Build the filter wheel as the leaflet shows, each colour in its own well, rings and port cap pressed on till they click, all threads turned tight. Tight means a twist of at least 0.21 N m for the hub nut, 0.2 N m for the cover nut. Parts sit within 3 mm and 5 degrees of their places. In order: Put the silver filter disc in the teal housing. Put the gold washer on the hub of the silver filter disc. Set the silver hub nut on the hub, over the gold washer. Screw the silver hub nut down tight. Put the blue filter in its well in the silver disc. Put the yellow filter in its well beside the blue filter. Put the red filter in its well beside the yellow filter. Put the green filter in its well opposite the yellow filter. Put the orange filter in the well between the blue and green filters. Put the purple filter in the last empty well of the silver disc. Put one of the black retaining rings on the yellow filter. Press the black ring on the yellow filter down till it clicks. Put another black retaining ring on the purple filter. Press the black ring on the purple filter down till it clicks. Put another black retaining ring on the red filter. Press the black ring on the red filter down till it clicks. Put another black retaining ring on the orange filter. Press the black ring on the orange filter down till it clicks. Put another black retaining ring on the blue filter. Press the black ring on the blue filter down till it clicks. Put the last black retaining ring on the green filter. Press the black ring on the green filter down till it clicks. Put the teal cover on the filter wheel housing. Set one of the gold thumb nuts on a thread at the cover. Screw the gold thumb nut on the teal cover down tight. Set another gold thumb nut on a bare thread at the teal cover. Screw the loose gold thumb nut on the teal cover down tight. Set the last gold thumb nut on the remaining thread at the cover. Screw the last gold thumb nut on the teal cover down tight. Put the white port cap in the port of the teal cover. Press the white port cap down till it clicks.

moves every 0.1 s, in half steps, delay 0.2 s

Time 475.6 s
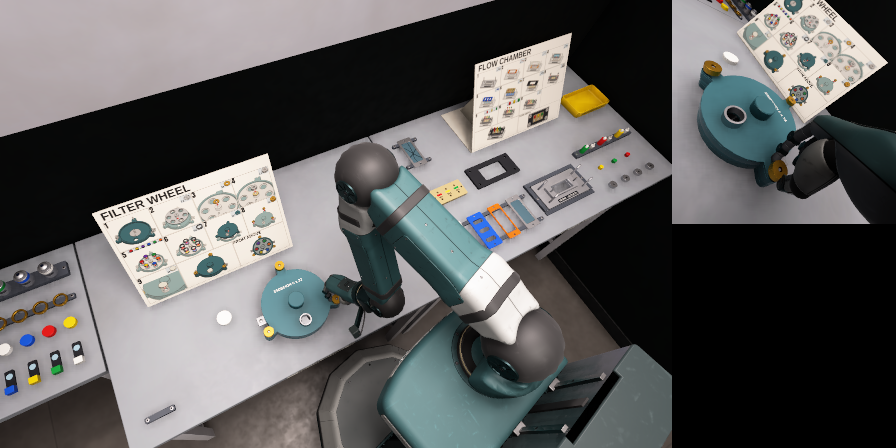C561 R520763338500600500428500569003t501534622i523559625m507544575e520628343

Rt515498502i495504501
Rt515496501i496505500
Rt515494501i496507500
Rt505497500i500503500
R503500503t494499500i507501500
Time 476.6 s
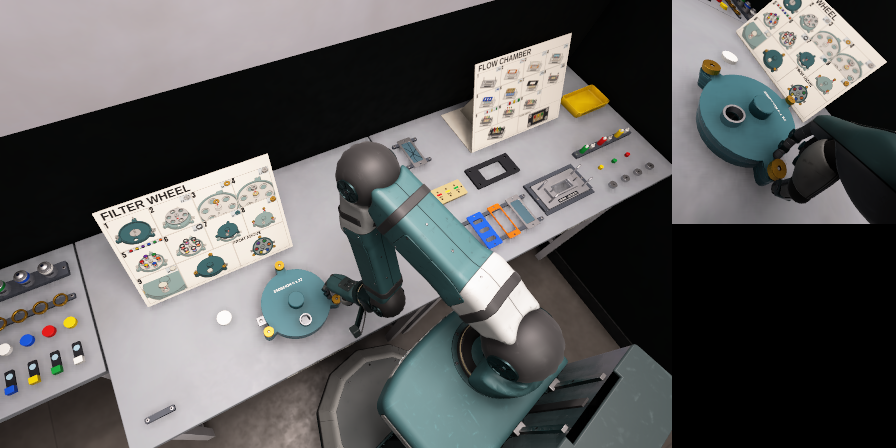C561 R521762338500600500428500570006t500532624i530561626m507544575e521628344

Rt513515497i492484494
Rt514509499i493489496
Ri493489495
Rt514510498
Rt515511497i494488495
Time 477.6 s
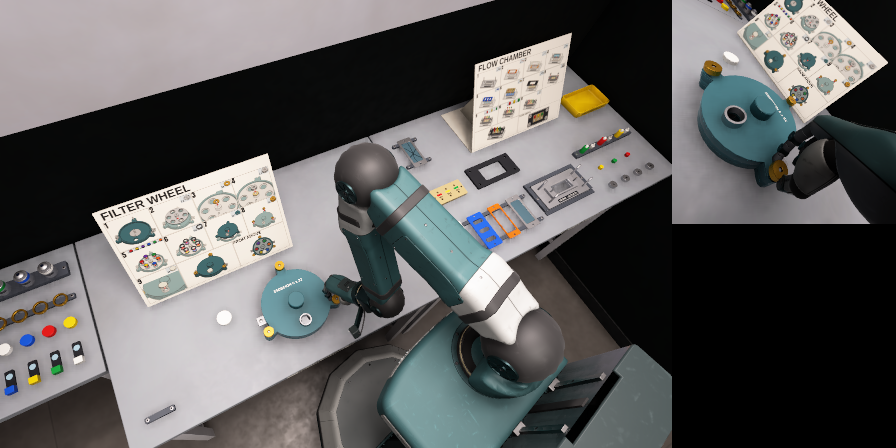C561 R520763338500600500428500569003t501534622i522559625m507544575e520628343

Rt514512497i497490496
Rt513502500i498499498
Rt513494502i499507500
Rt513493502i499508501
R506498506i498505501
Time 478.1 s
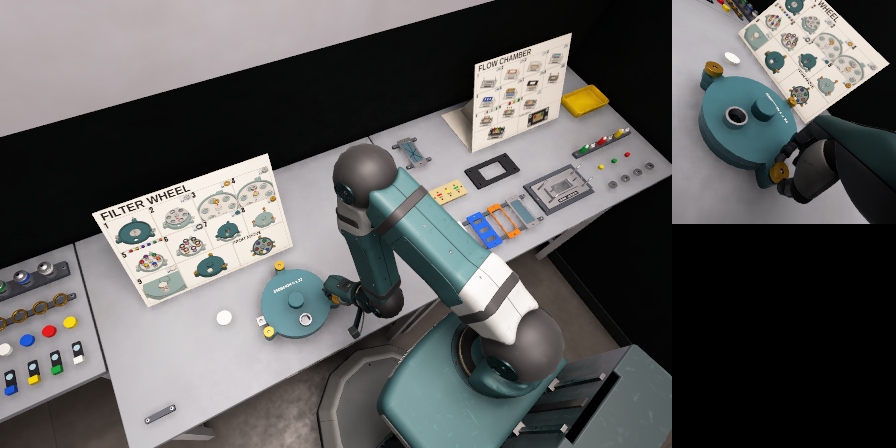C561 R520763337500600500428500569009t504530623i519563625m507544575e520628343

Rt503498500
hold
Rt499500500
Rt500500501
R500500500t501500501i498500500
Rt502500501m499499499
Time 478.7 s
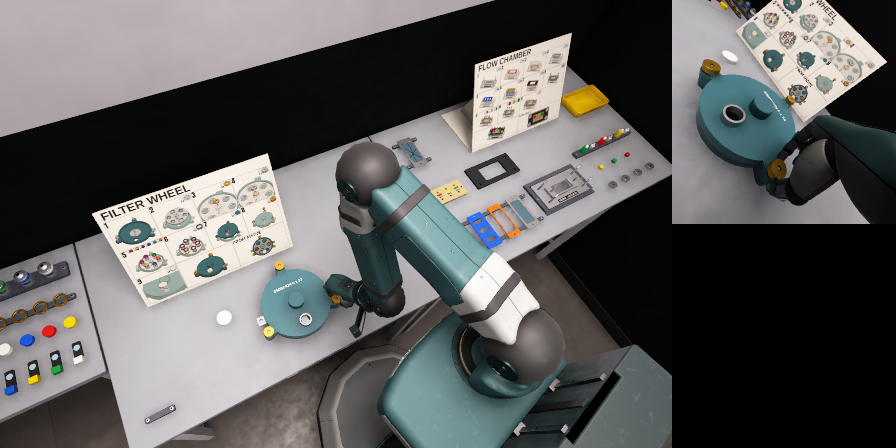C561 R521762338500600500428500570016t513526624i516568626m507544575e521628344

R499496498t502495500i499505500
R497482499
R489468498500496500500t501493500i500507500
R466466495500490500500t500491500i499509500
R442470491500484500500
R416478486500478500500i500505500
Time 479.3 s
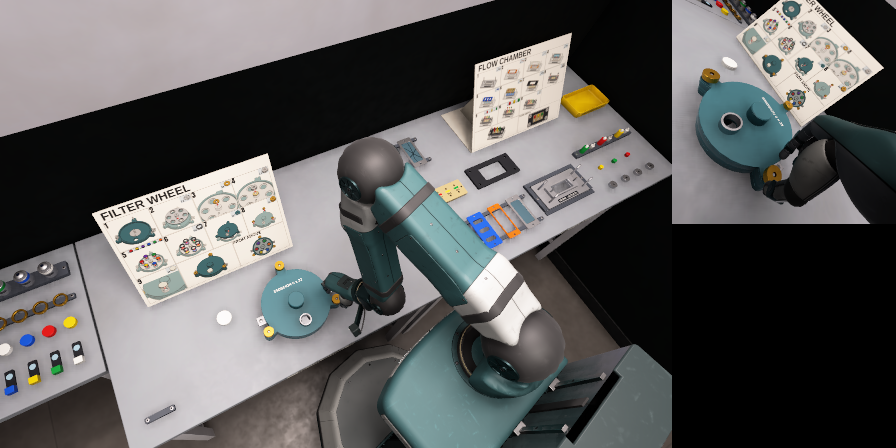C561 R516756337500600500425500566028t515517625i515577626m506543574e520621340

R400488483500476500500
R393496481500478500500
R391500482500480500500
R393504481500482500500
R394508479500482500500
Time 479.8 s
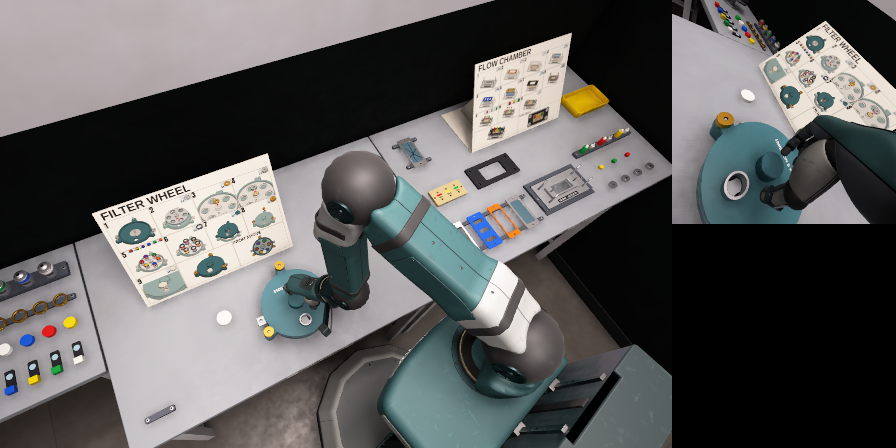C561 R489754334501600500413500549033t515514625i515580626m506543574e513613326

R394512479501484502500
R393516481501486502500
R398520482500488500500
R404522482500490500500
R418524485501492502500
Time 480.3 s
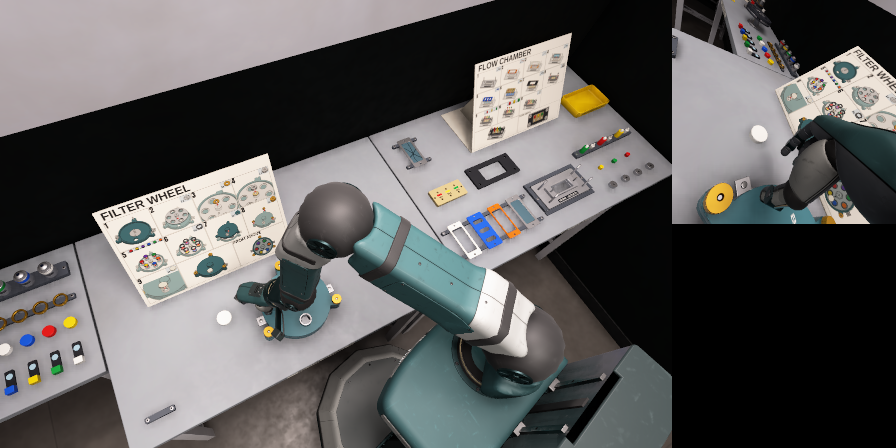C561 R460759329501600500407501536033t515514624i515580626m506543574e506619316

R436524487501494502500
R459524492501496502500
R479520495
R493510498
R497502499
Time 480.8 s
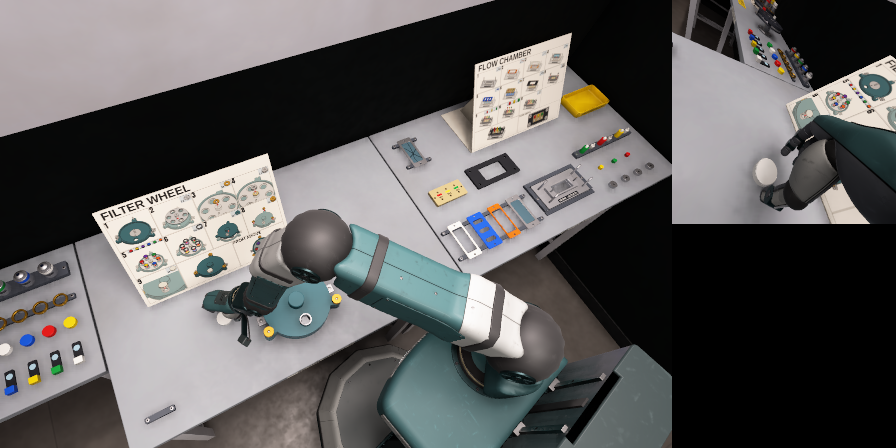C561 R448765327500600500405500532033t515514624i515580626m506543574e502628313

R500500500500500500500
hold
hold
R498508501
R498518501
R498524501
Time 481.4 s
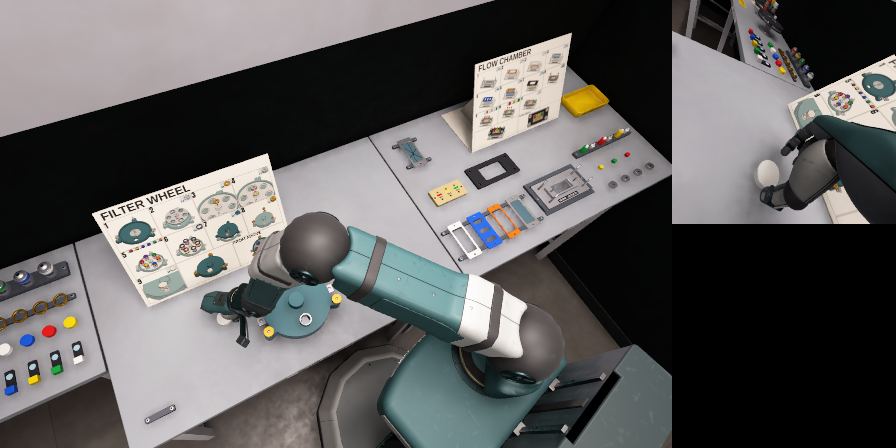C561 R447766327500600500405500532033t515514625i515580626m506543574e501629313

R500524500t501507500i500495500
R500520500
R500514500t500506500i500495500
Rt500505500i500494500
Ri500494500
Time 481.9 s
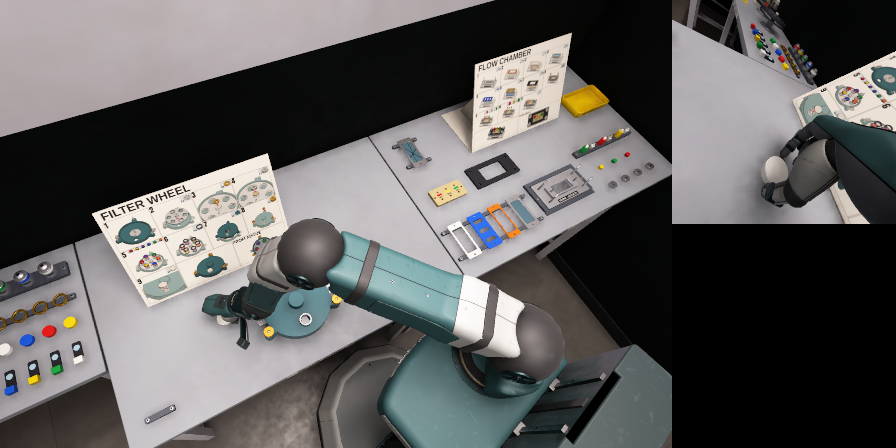C561 R447771327500600500405500532025t515520625i515576626m506543574e500635313

Rt500504500
Rt500504500i500493500
Rt500504499i500494499
Rt500508498i501489498m500500497
R503500501t501513497i502485496
R504488501m500500497
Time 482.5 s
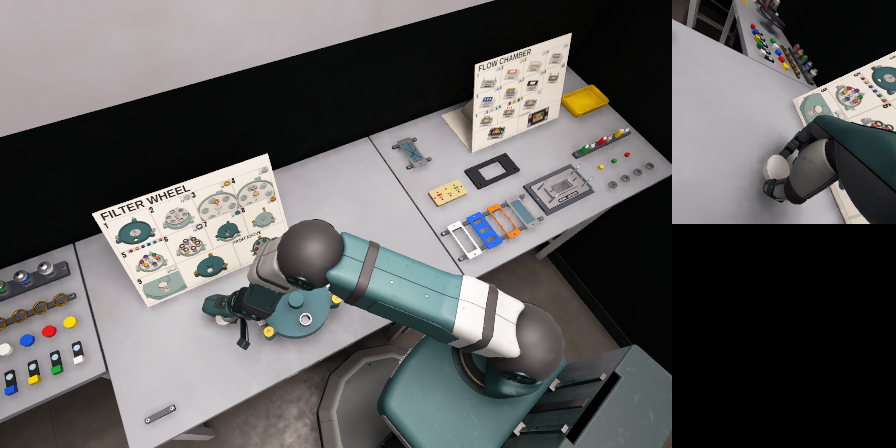C561 R447771327500600500405500532020t515523624i515572626m506543573e500635313

R509472501t501514497i501485497m500500497
R529458498500502500500i501486497m500500497
R554454497m500500497
R580458497500504500500m500500497
R596466495500506500500
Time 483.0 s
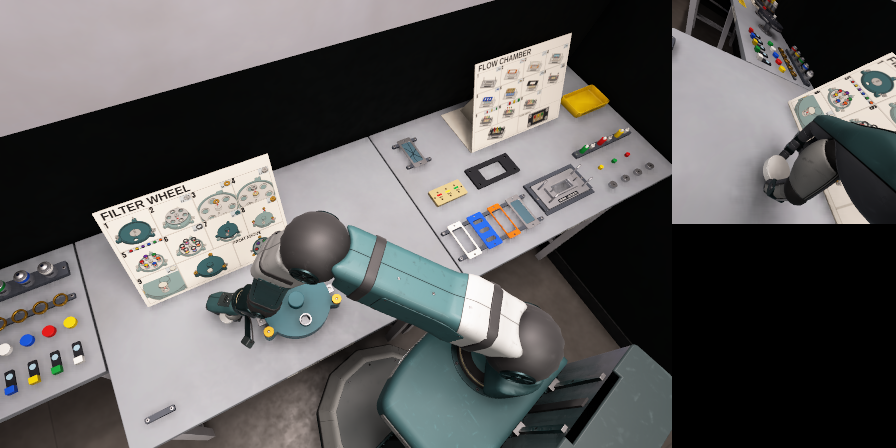C561 R453763326500600500406500533019t515523624i515571625m506543568e503625313

R605474496499508498500m500500497
R607480495499510498500
R609486495499510498500
R607490495500510500500m500501498
R595496498500510500500
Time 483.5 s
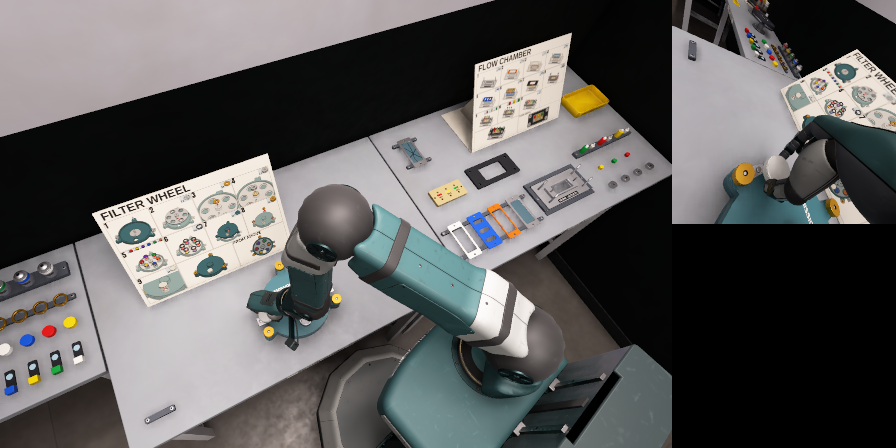C561 R481756325500600500408500540019t515523624i515571625m506543564e508615317

R578500497499508498500
R555504499499506498500
R536506500500504500500
R520506501
R507504502499502498500
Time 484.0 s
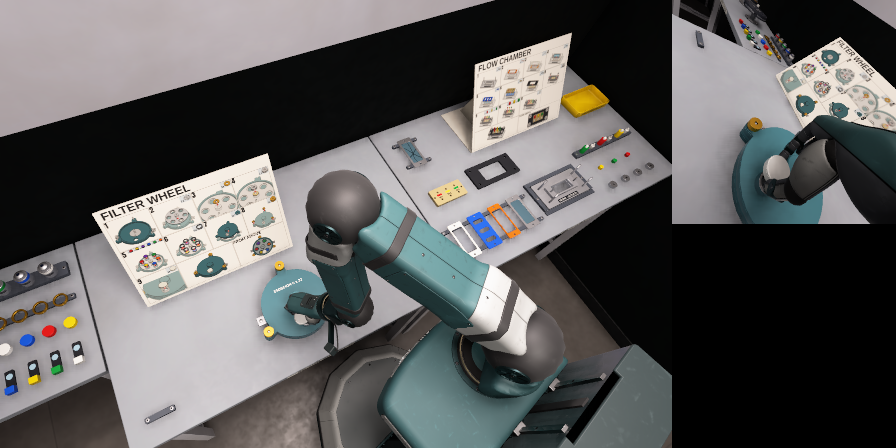C561 R500756324500600500411500546020t515523624i515571625m506544563e510617323

R503502501
hold
hold
hold
R500506500
R497514499
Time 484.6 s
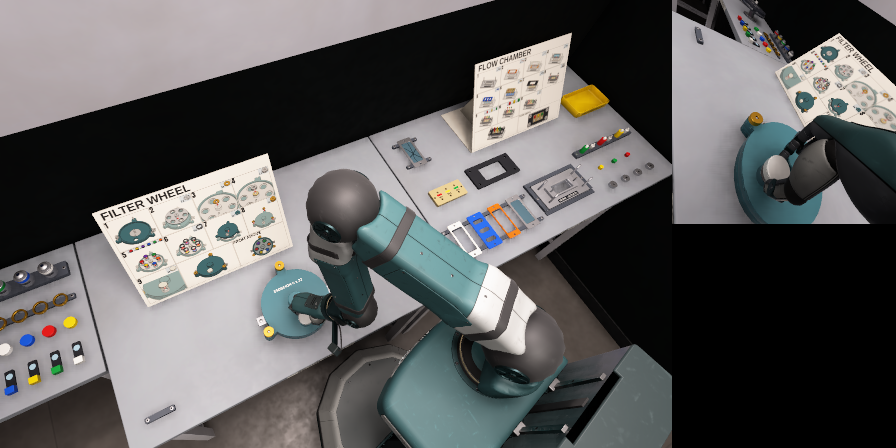C561 R501757324500600500412500547020t515523624i515571625m506544563e510618323

R497516499
R500516500t501511498i502490498
R500514500t500504499i500496499
R500510500t500499500i500501500
Rt500497500i500503500
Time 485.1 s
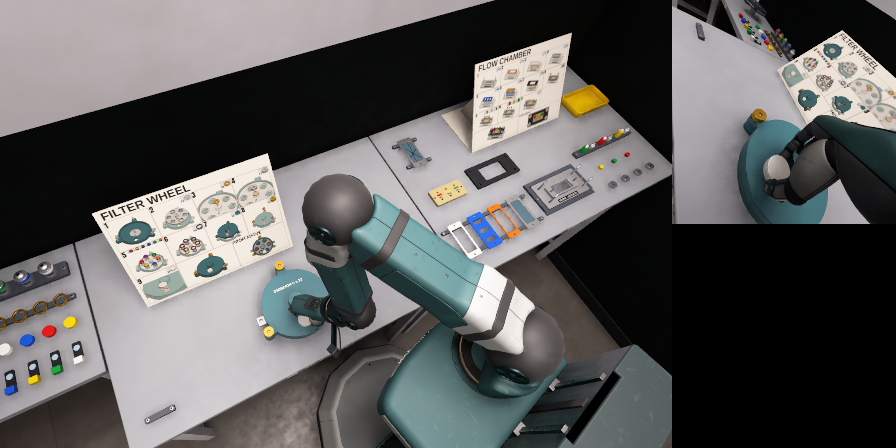C561 R501761324500600500412501547020t515523624i515571626m506544563e508622324

Rt500495500i500505500
Rt500494500i500506500m500499505
Ri500504500m500500506
Rt500498500m500501507
Rm500500506
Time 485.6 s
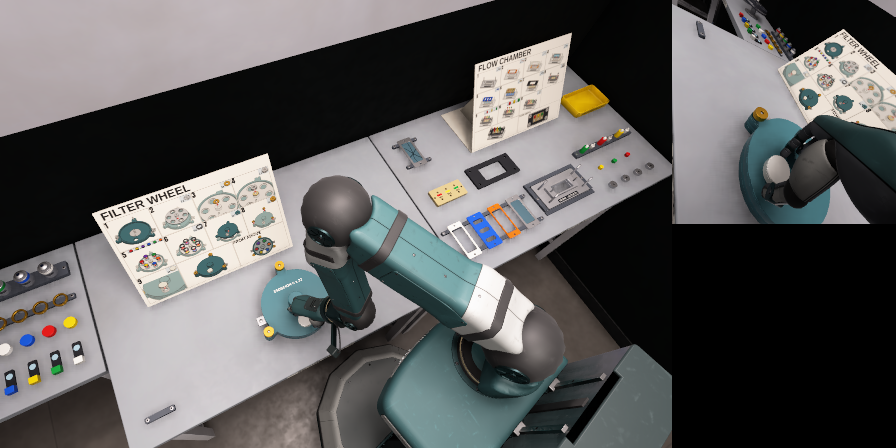C561 R500761324500600500412500547030t515516624i515578625m506544568e508623324

R500498500m500499505
R500488500
R500480500m500500502
R500482500
R502490499t500506500i500494500
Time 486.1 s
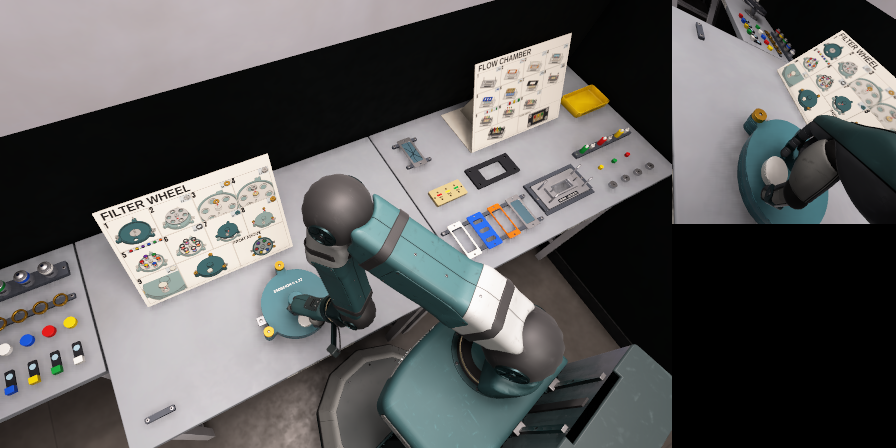C561 R500759324500600500412500547030t515516624i515578625m506543574e509620324

R500494500t500512500i500488500
Rt500512500i500488500
R500498500t500502500i500497500
Rt501506499i501493499m500500499
Rt500500499i500497500m500500501
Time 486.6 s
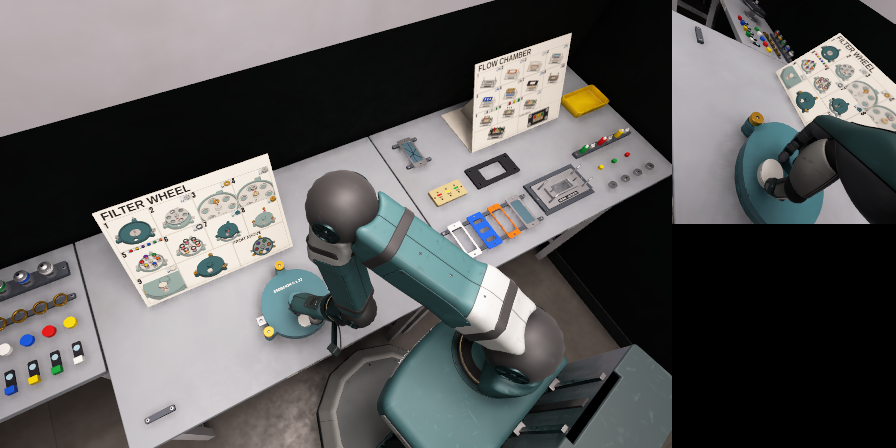C561 R500757324500600500412500547015t515525625i515568626m506544574e510618323

R500502500t501506499i501492499m500500499
Rt500502500i500499500m500500501
R501502502t500502500i500497499m500500499
R501502502t499500501i499502501m500500501
R500504500
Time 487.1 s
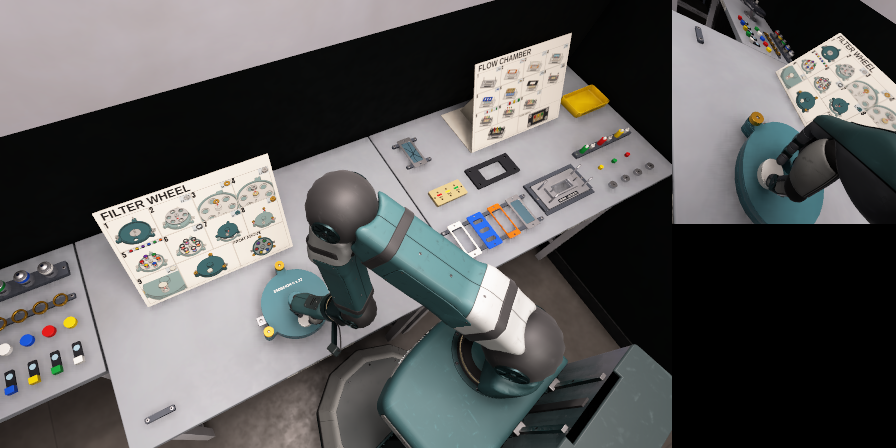C561 R501758324500600500412500547008t515530624i516562625m506543574e510619324

hold
R500504500i500501500
R500506500
R500508500
R500510500
